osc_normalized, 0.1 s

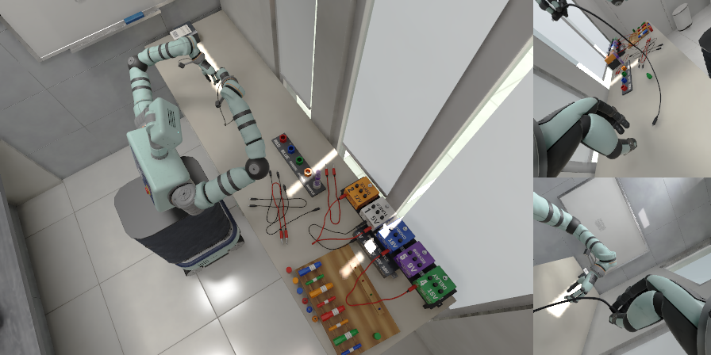R 478 106 411, 28 45 -85, 1 88 47, 6, tips 12 29 105, 18 46 105, 3 49 106. L 461 300 221, 0 0 -100, -48 87 0, 17, tips 13 -25 104, 18 -55 106, 4 -54 105. Base. Camera 209 -864 1509, 15 40 -90, 86 -50 -8

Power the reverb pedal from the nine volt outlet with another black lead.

[0.003, -0.054, -0.144, -0.108, 0.078, -0.013, 1.00, 0.000, 0.000, 0.000, 0.000, 0.000, 0.000, 0.000, 0.000, 0.000, 0.000, 0.000, 0.000, 0.000, 0.000, 0.000, 0.57, 0.000, 0.000, 0.000, 0.000, 0.000, 0.000, 0.000, 0.000, 0.000, 0.000, 0.000, 0.000]
